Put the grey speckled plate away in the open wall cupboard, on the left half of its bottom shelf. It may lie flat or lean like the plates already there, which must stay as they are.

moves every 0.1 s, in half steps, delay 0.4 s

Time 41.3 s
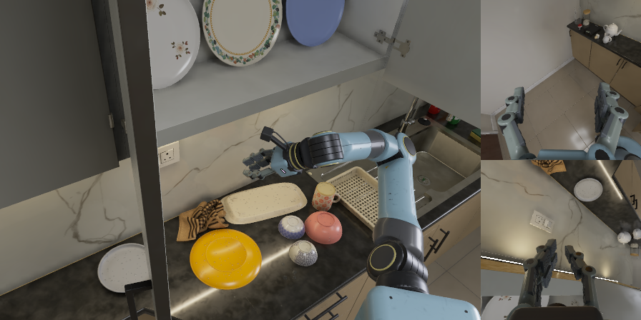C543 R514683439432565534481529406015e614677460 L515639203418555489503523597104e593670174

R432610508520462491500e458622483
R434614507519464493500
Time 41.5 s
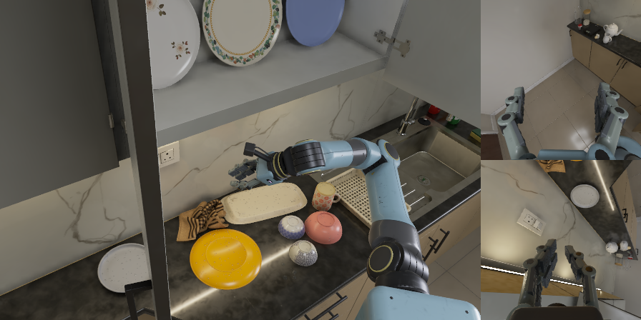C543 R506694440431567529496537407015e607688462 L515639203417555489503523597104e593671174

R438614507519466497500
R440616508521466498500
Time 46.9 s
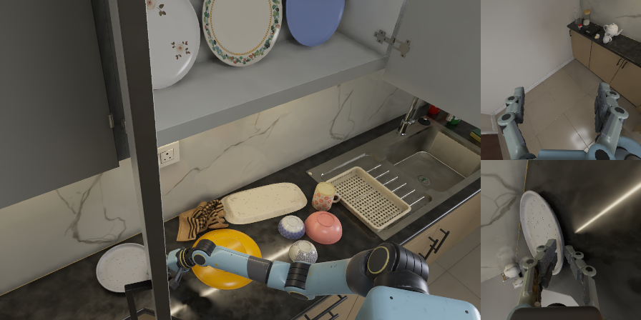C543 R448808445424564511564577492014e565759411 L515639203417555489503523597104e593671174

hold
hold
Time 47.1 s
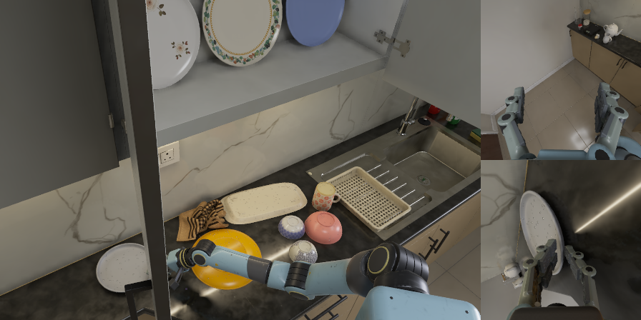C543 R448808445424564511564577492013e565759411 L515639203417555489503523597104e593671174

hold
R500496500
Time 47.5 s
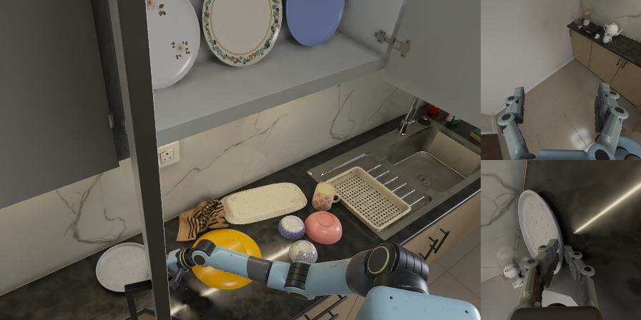C543 R448808445424564511564577492008e565759411 L515639203417555489503523597104e593671174

R500462500
R500460500
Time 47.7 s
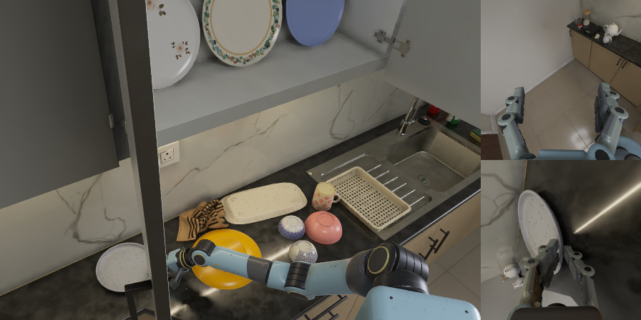C543 R448808445424564511564576492008e565759411 L515639203418555489503524597104e593671174

R500472500
hold
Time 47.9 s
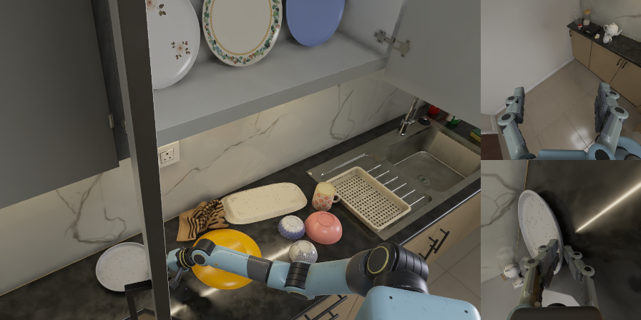C543 R448806445424565511564576491008e565759411 L515639203418555489503524597104e593671174

hold
hold
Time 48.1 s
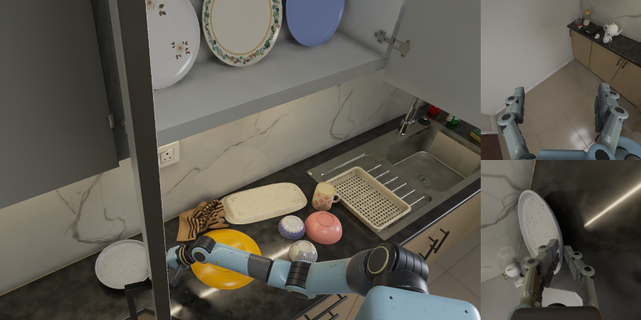C543 R448802445424565511564576491008e566759412 L515639203418555489503524597104e593671174

hold
R511480498500498502500
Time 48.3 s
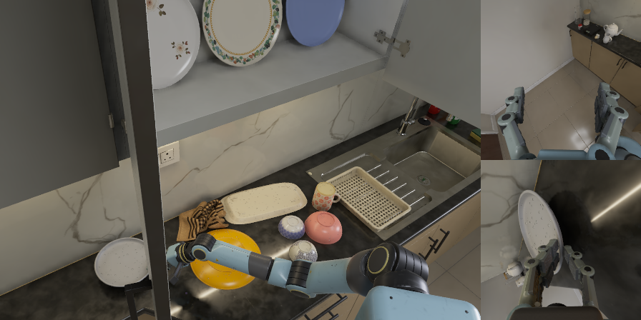C543 R448800445424565511564576492008e566759412 L515639203418555489503524597104e593671174

R521458494498496502500
R532436489498492502500
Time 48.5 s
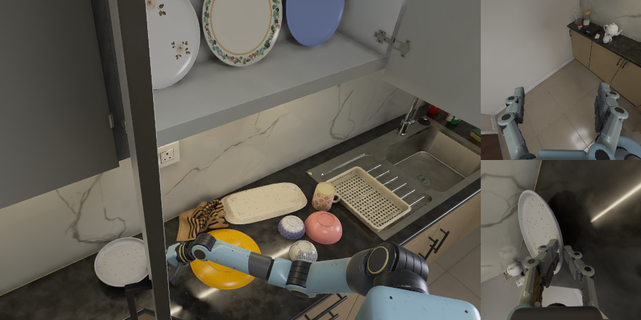C543 R448801445424565511564576492008e566759412 L515639203418555489503524597104e593671174

R539424487498490500500
R547410484498490500500
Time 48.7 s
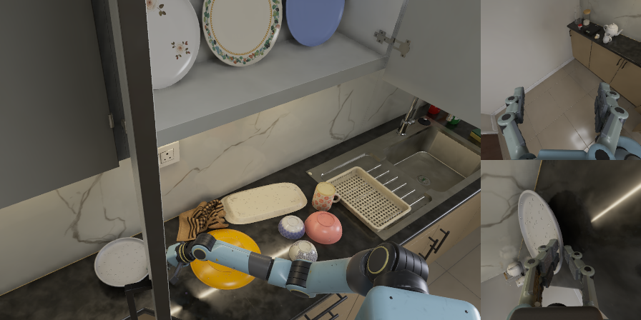C543 R448800445424564510564577492008e567759413 L515639203418555489503524597104e593671174

R552398483498490500500
R556390479498488500500
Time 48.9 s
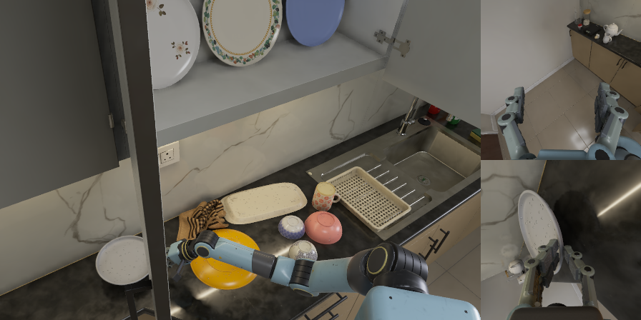C543 R451794444424564508564577492008e571760415 L515639203418555489503524597104e593671174

R559386478498488498500
R561388478501488496500
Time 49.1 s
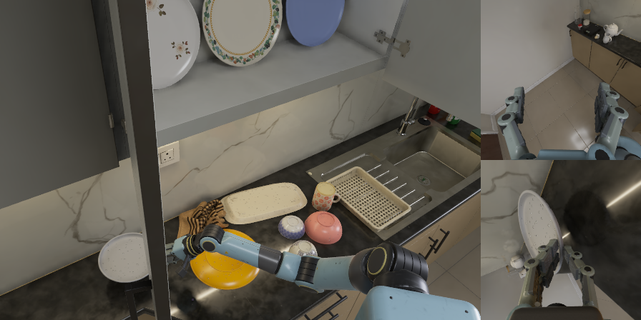C543 R456785443424565506564576494008e575759419 L515639203418555489503524597104e593671174

R559388476503488496500
R559388476503490496500
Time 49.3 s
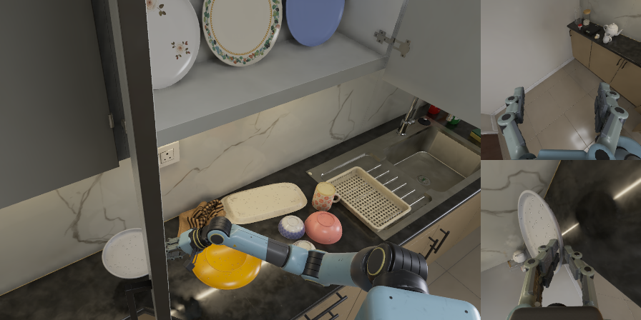C543 R461774441424565503565576496008e580757425 L515639203418555489503524597104e593671174

R561388476505492497500
R561388476505492495500
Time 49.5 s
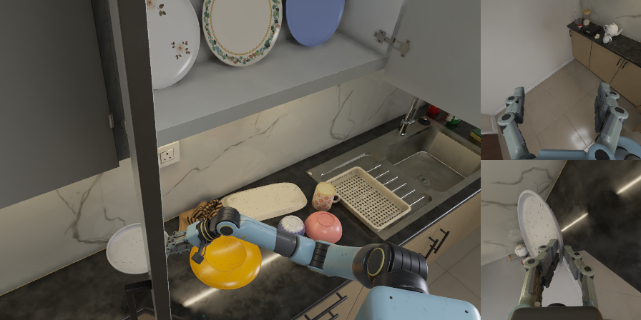C543 R467763438425566500566575498008e585753432 L515639203417555489503524597104e593671174

R561388474507492495500
R561388474507494495500
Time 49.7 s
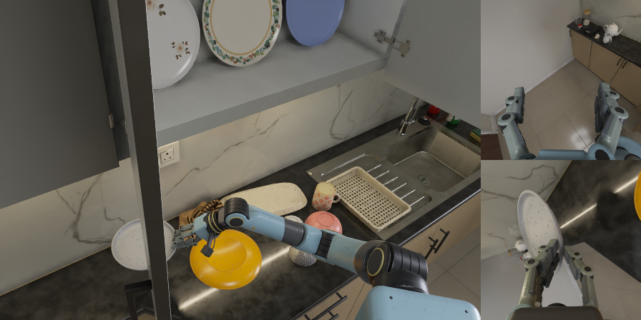C543 R473752436426567498567574502008e588747439 L515639203417555489503524597104e593671174

R564390473509496497500
R563390475509496497500
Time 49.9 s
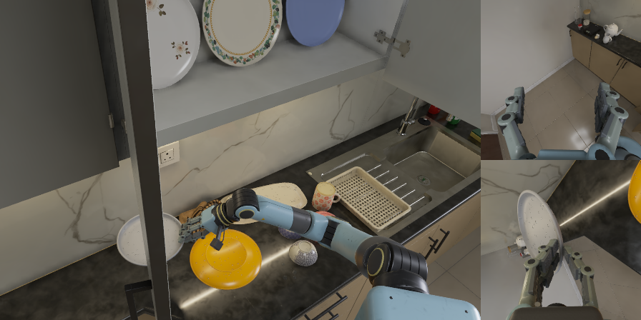C543 R479741434427568498568573505008e591738446 L515639203417555489503524597104e593671174

R563390475508498499500
R565390475510500502500
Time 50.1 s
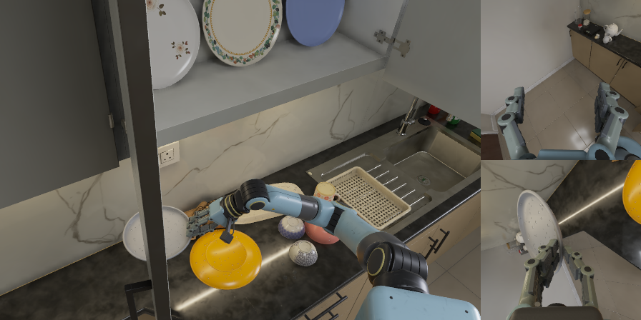C543 R485730431428569498569572508008e593728452 L515639203417555489503524597104e593671174

R567390475510502504500
R569390478509502506500
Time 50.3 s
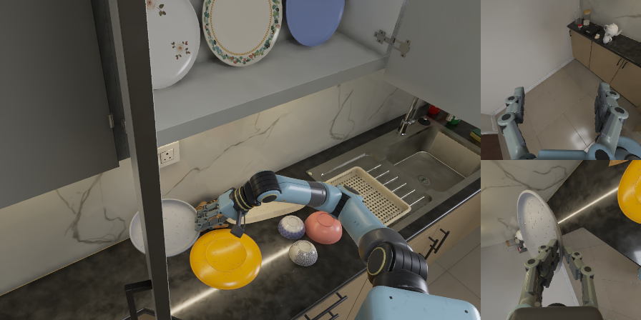C543 R491719428429570500569571511008e596716457 L515639203417555489503524597104e593671174

R569390480509504508500e549406498
R568390485508506512500e529452495
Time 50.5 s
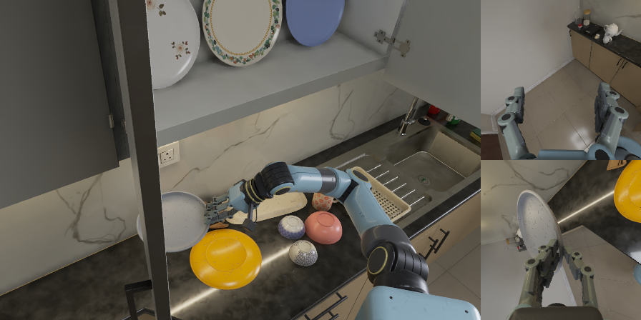C543 R498708426428570502569571513008e600703461 L515639203417555489503524597104e593671174

R566392491508508514500e544452491
R565390501505510517500e575424479
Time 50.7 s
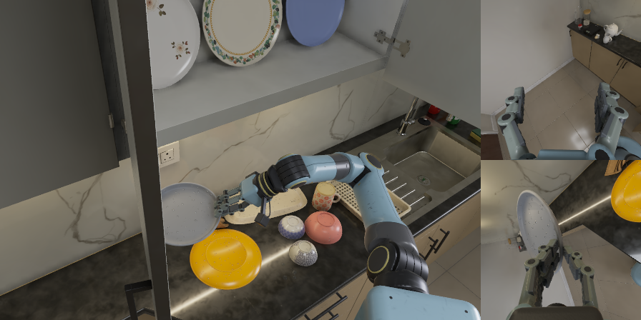C543 R505698423428569505569571515008e606689462 L515639203417555489503524597104e593671174

R563388509505514519500e610404460
R559384521502518523500e613412449
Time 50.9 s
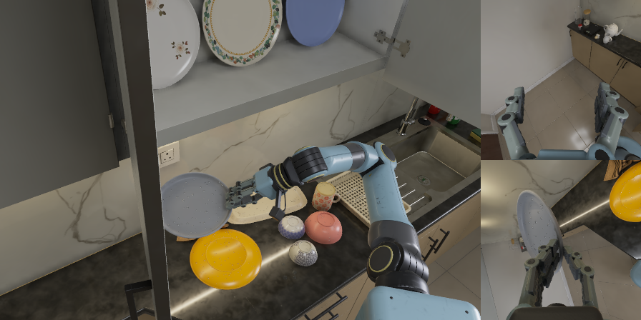C543 R512687421426566509567573516008e610684461 L515639203417555489503523597104e594670174

R551382535500522522500e606422439
R532388558495528519500
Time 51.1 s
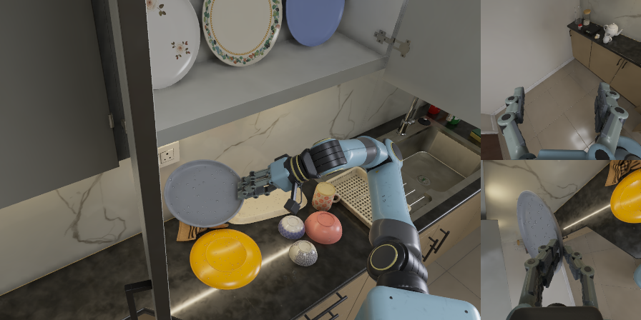C543 R518676421423562513564575516008e617676459 L514639203418555489503524597104e593671174

R518398580491536517500
R503416598486540510500
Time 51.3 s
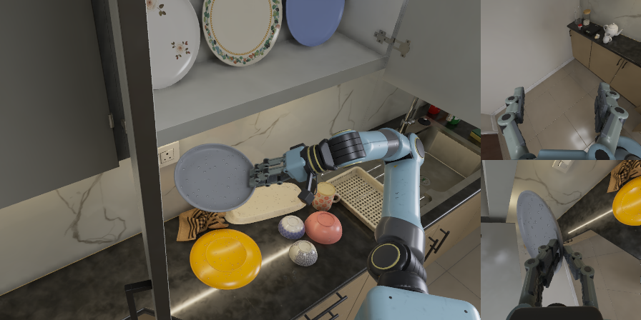C543 R524665423420557518559579513008e629667454 L515639203417555489503524597104e594670174

R493432608483542503500
R483454607480542499500
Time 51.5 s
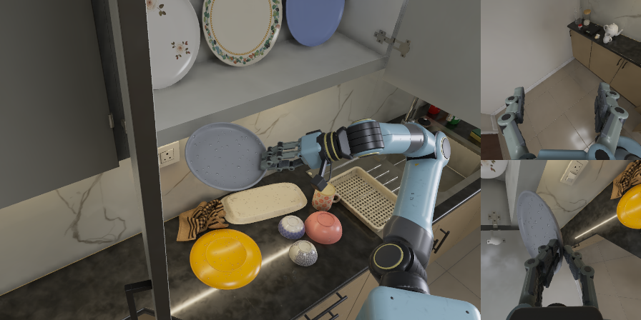C543 R528654428418552525555583507008e638659447 L515639203417555489503524597104e593671174

R478474600483540495500
R477492583483534493500
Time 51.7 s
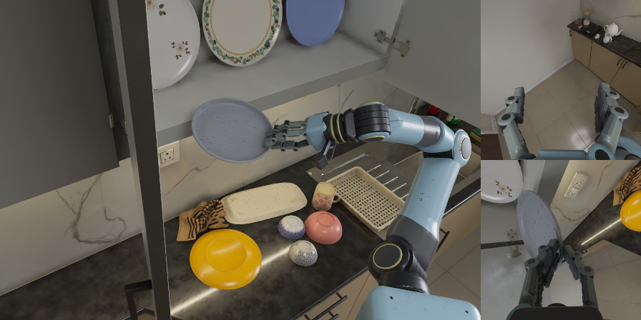C543 R529645437420551533552585496008e642652441 L515639203417555489503524597104e593671174

R482502568485528493500
R487508549489522494500
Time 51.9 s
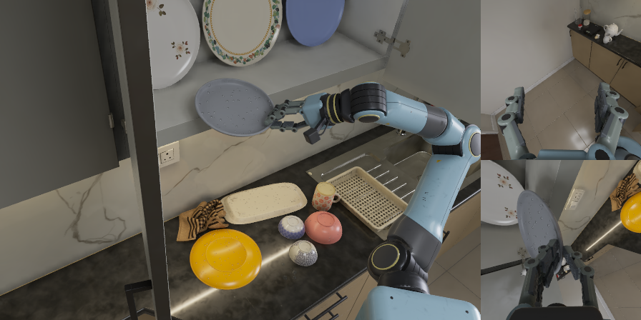C543 R528640448426554540552584482008e641643436 L515639203417555489503524597104e593671174

R492508533492516497500
R495504515496508497500
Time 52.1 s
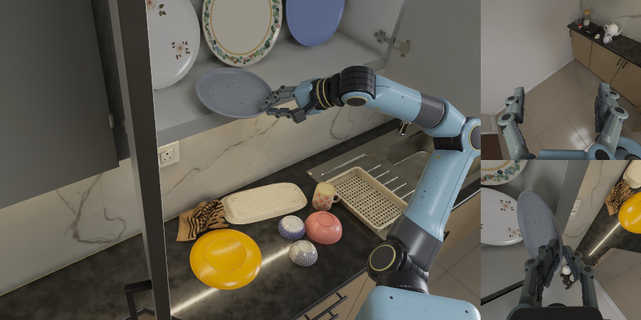C543 R526639457433559545551581470008e637637434 L515639203417555489503524597104e593671174

hold
hold
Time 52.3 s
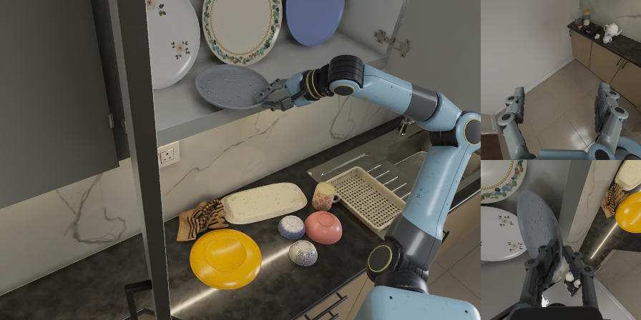C543 R524640463438563547551578462008e633634433 L515639203417555489503524597104e593671174

hold
hold
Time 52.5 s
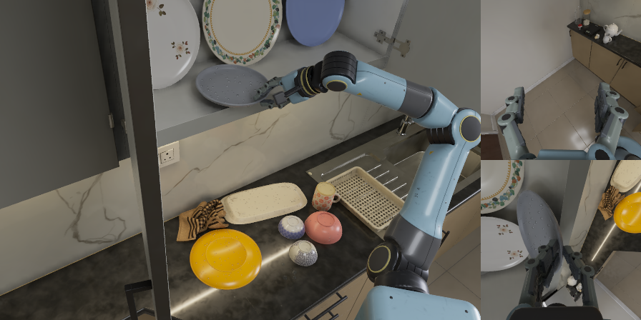C543 R524641465441565548550576459008e632633433 L515639203417555489503524597104e593671174

R499500504
R497502506
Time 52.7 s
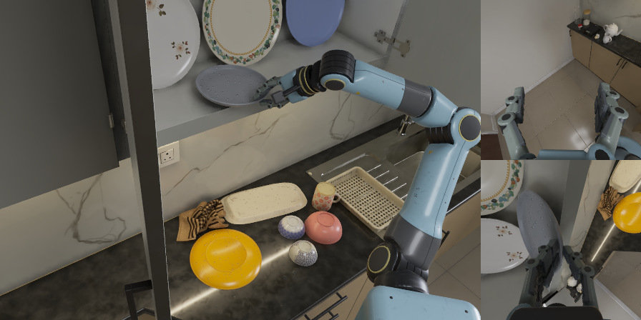C543 R524641465441565548550576459008e632633433 L515639203417555489503524597104e593671174

R495502507500500500500
R495502507
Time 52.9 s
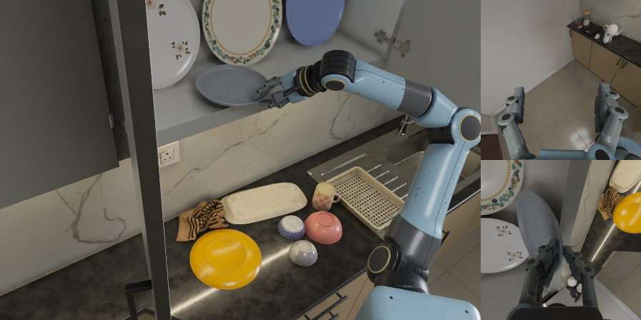C543 R524641465441565548550576459008e632633433 L515639203417555489503524597104e593671174

R495502507498500500500
R495502507
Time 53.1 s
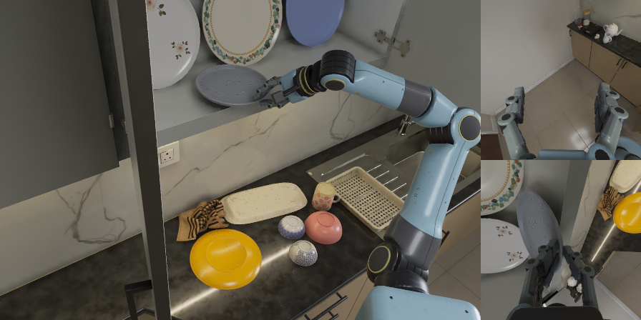C543 R523641465441565548550576459008e631633433 L515639203417555489503523597104e593671174

R493502507
R493502507500500500500
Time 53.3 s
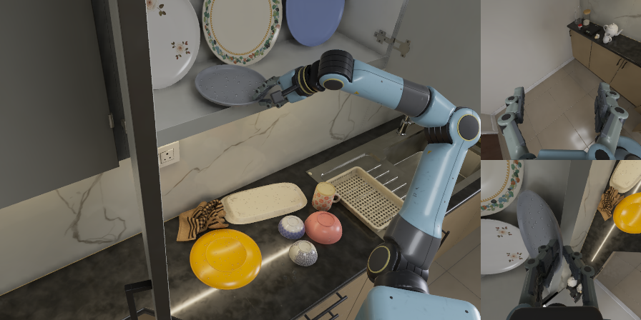C543 R523641466441565548551576459008e631633433 L515639203418555489503524597104e593671174

R495502507500500498500
R495502507
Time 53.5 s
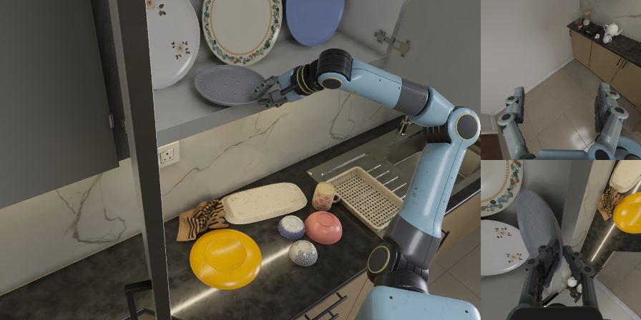C543 R522642467441566547551575458008e630633434 L515639203417555489503524597104e593671174

R495504507
R495504507500500500500
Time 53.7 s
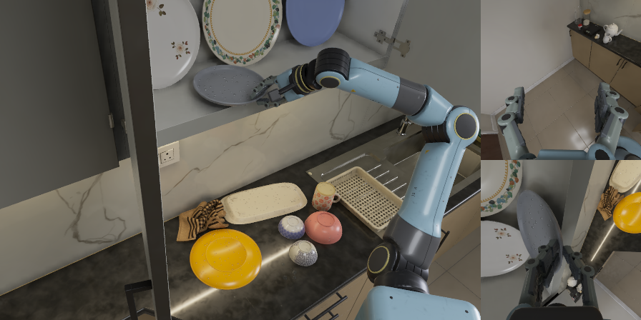C543 R521642468441566547551575458008e629633434 L515639203417555489503524597104e593671174

R494502509498500500500
R494502509
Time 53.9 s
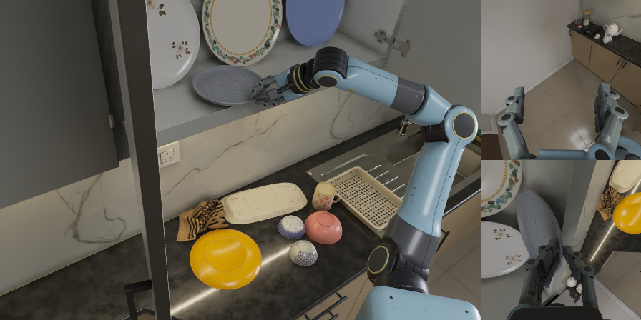C543 R521642468442567547552575458008e628632434 L515639203417555489503524597104e593671174

R497502506
R498506502
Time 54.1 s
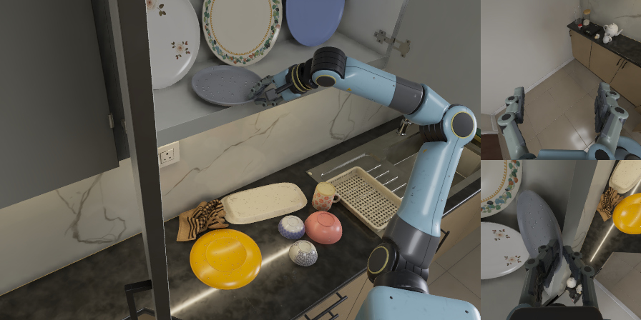C543 R520643469442567547552575458008e628633434 L515639203417555489503524597104e593671174

R500506500
R500508500
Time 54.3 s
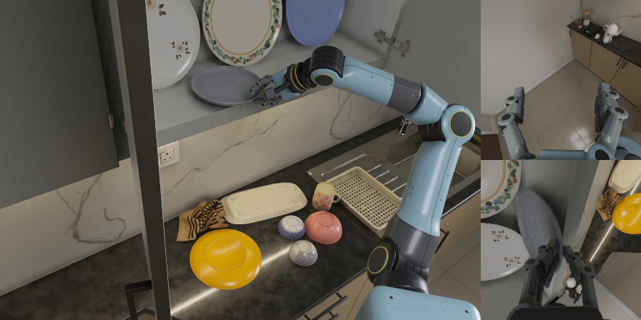C543 R520643470442567546552574457008e627632435 L515639203417555489503524597104e593671174

R502506500
R500506500
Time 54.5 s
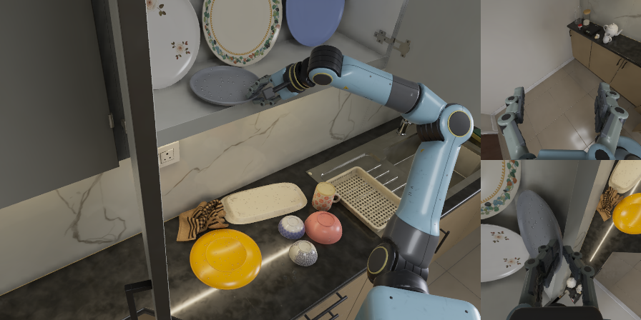C543 R519644470442567546552574457008e627633435 L515639203417555489503524597104e593671174

R500504500500500500500
R500506498
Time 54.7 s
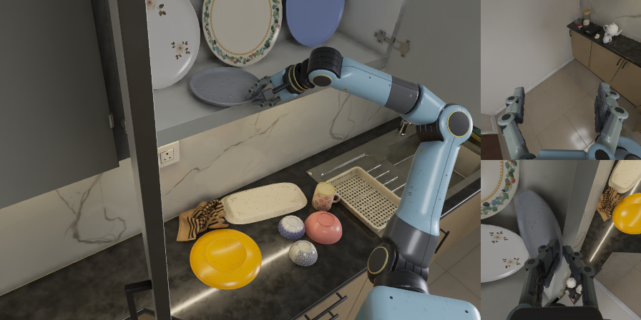C543 R519645471442567546552574457008e627634436 L515639203417555489503523597104e593671174

R500506498
R500498500
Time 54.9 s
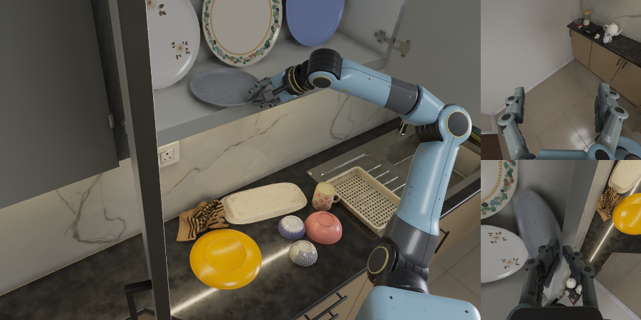C543 R519646471442567546552574457008e627634436 L515639203418555489503524597104e593671174

hold
hold
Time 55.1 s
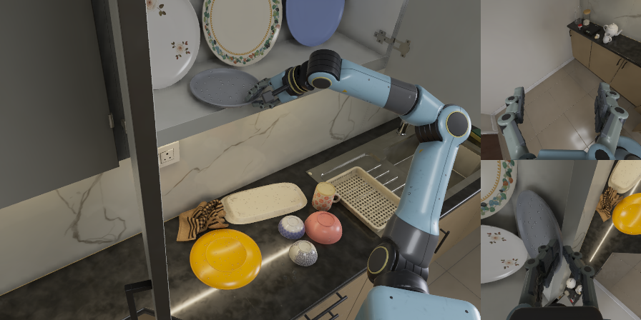C543 R519646471442567546552574457008e627635437 L515639203418555489503523597104e593671174

hold
hold
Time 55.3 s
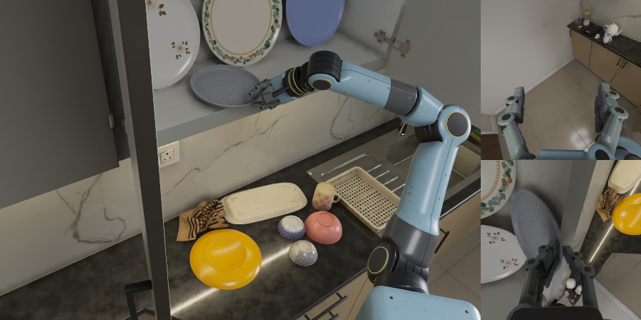C543 R519646470442567546552574457007e627635437 L515639203417555489503523597104e593671174

hold
R500500500500500500500
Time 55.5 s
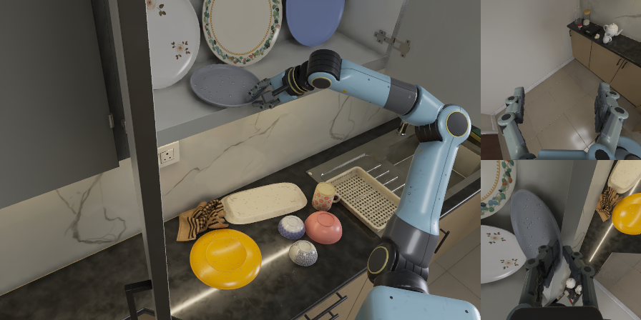C543 R519646471443568546552574457007e627634437 L515639203418555489503524597104e593671174

R497498504495500495500
R495496507492500490500
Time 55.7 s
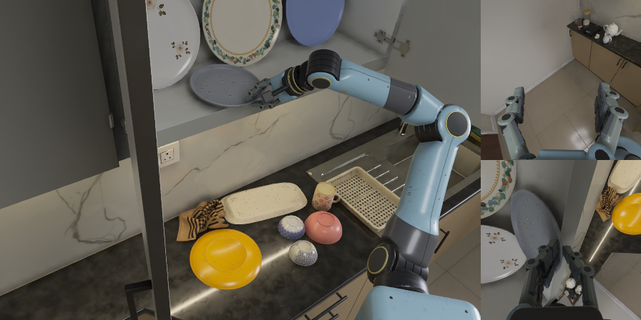C543 R519646471443568546552574457007e627634437 L515639203417555489503524597104e593671174

R490494512492500488500
R487496514495500493500
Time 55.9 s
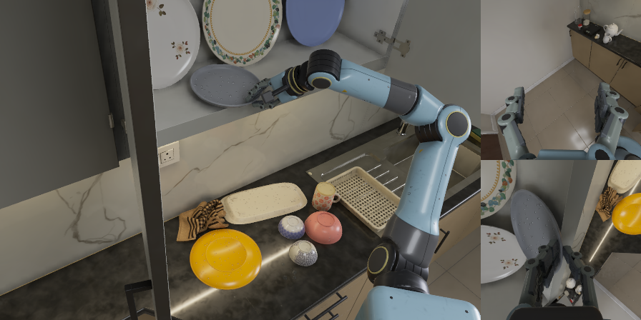C543 R519646471443568546552574457007e627634437 L515639203417555489503524597104e593671174

R490496512
R494498511
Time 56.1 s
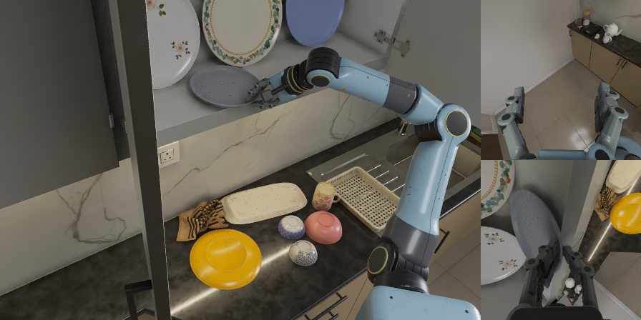C543 R519646471445571544555570455007e625632435 L515639203417555489503524597104e593671174

R497498506
hold
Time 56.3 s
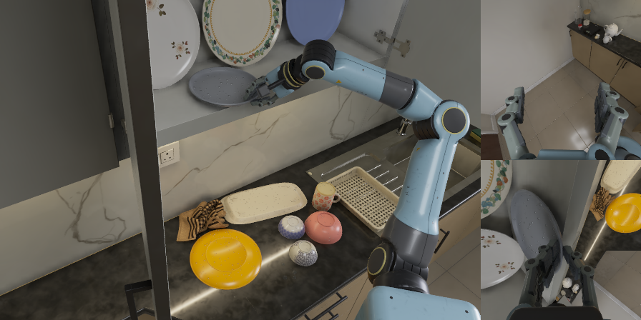C543 R518646473448574542557567453007e622629434 L515639203417555489503524597104e593671174

hold
hold
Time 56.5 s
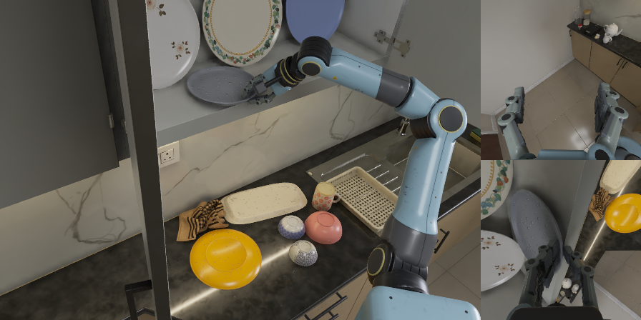C543 R517646474448574542557567453007e621629433 L515639203417555489503524597104e593671174

hold
R502498500500500498540
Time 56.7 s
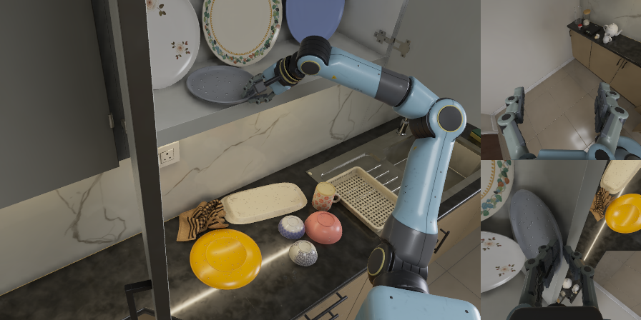C543 R517646474447574542557567453007e620629434 L515639203417555489503524597104e593671174

R500498500500500498540
R500498500500500500540
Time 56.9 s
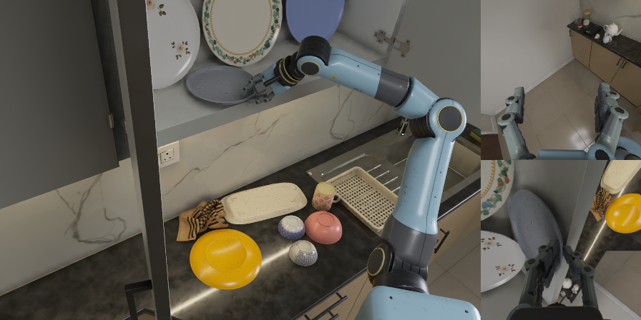C543 R517646474448574542557567453007e620629433 L515639203418555489503523597104e593671174

R500498500500500502540
R500500500500500500539
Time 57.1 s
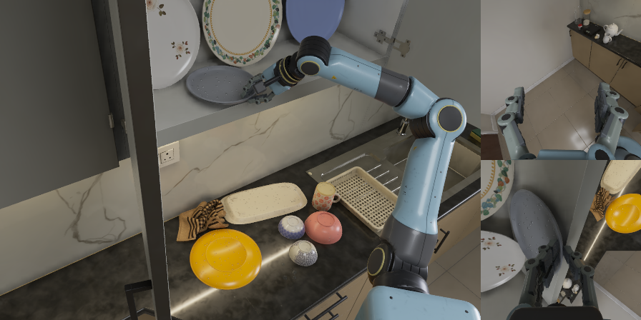C543 R517646474448574542558567453009e620628433 L515639203417555489503524597104e593671174

R500500500
hold
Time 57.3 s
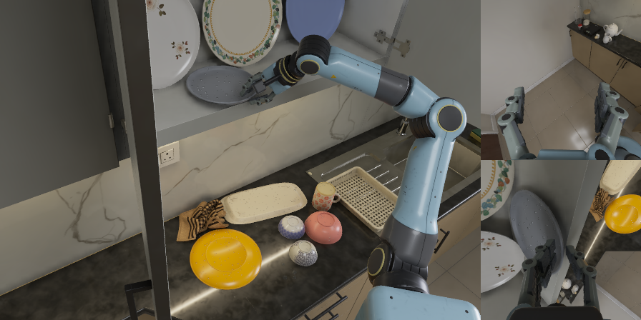C543 R517645474448575542558567453031e620628433 L515639203418555489503523597104e593671174

hold
R505492497
